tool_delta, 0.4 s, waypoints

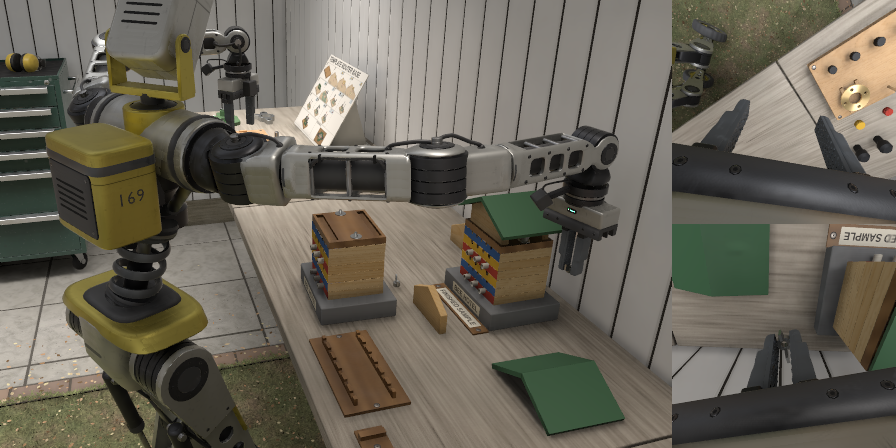R 410 502 965, 0 100 1, -54 0 84, 14. L -239 434 1597, 0 100 0, 48 0 88, 74. Base. Camera 666, 1 41 91, 100 -1 0

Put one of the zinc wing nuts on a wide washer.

R534561417500501452496 L500500500 B500500500
